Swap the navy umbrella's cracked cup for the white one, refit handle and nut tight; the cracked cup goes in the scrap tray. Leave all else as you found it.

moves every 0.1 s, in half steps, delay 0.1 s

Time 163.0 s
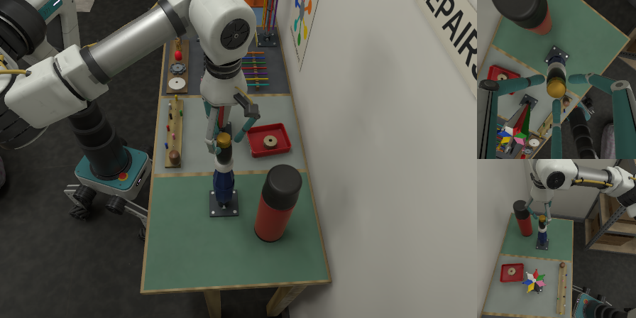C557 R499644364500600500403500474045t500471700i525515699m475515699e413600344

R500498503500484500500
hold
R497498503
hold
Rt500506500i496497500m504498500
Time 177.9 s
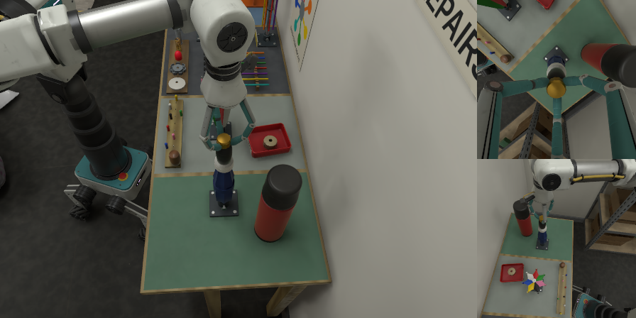C557 R499644364500600500536500407025t500480698i517508698m485510698e407580351

Rt500515495i478492492m517485492
Rt500503499i496499499m503497499
R498498504500500500500t500499500i501500500m499500500
R497498503500498500500t500499500i501501500m499500500
R498494501t500498500i501501500m498500500
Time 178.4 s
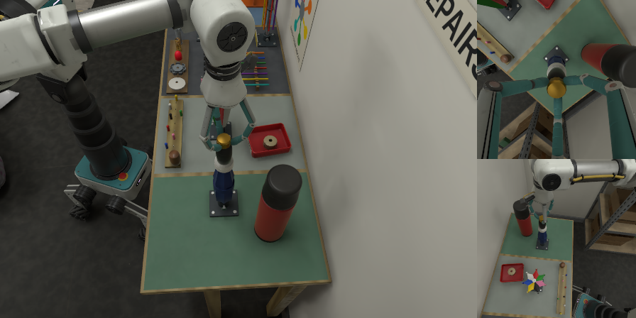C557 R499644364500600500536500407029t500479698i519509699m484513698e407580351

R497484503t500498500i501501500m498500500
R498468504499498498500t500492500i507505500m492503500
R498446504497496497500t500486501i511508500m487506501
R492424506496492493500t500482501i515510501m484508501e485474510
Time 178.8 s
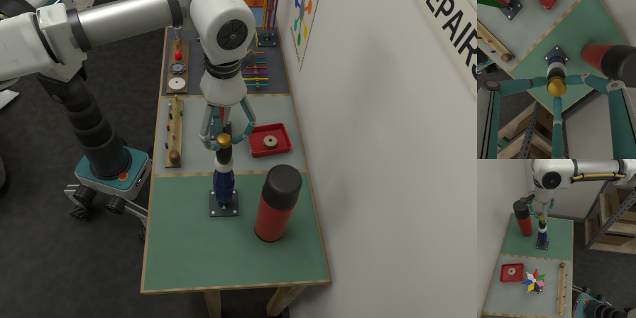C557 R499642364501600500538500407041t500472698i524512699m478514699e407579352

R482402510493484485500t500487501i512508501m487506501
R464398516491478479500
R444416523489476478500
R428446526489478480500
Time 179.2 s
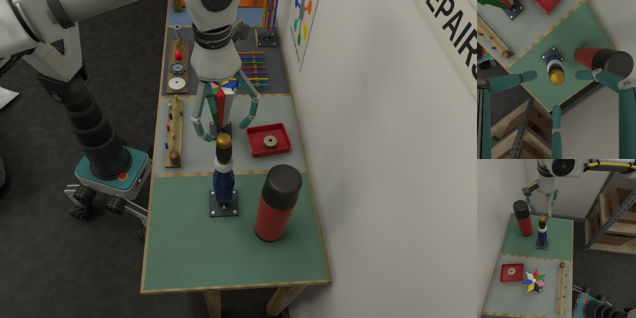C557 R496626365510599496546492412073t500457699i538521700m463521700e398573350

R422476528490480482500e411494454
R429498527491484486500e422502458
R448510522494488489500e443506469
R470512517e468512477
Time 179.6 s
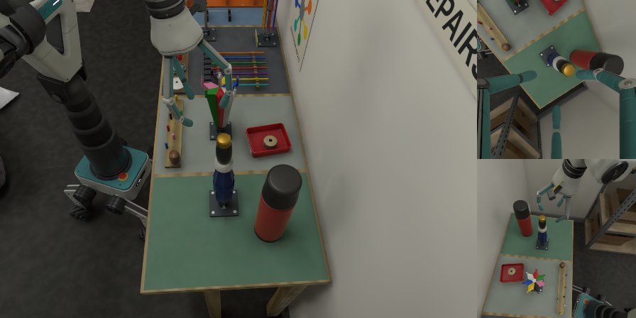C557 R484622369521597492554482418074t500457699i538522700m463521700e384572343

R488508510497496497500e486510486
Re494508492
R498500504
hold
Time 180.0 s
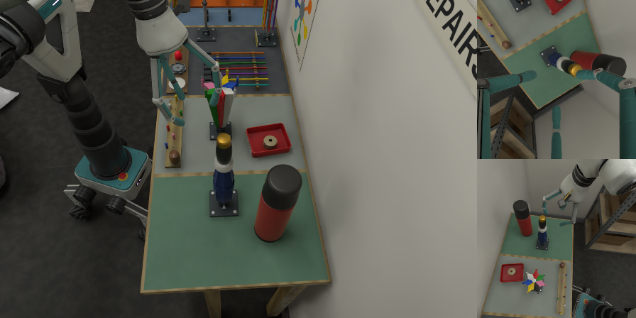C557 R482624370523597491556479420074t500457699i538522700m463521700e382573342

hold
hold
hold
hold
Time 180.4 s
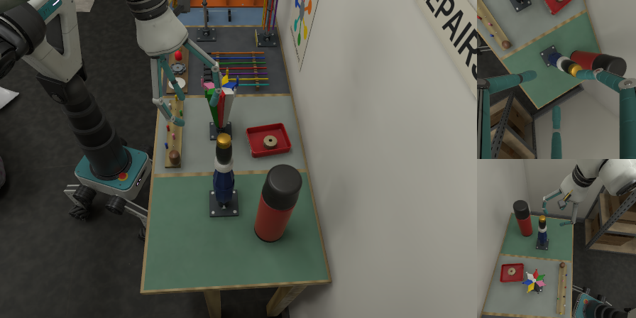C557 R482624370523597491556479420074t500457699i538522700m463521700e382573342

hold
hold
hold
hold
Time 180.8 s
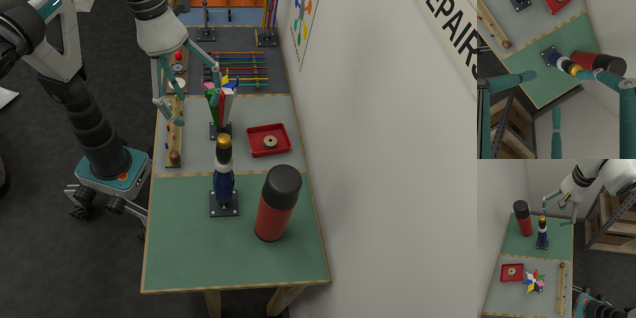C557 R482624370523597491556479420074t500457699i538522700m463521700e382573342

done
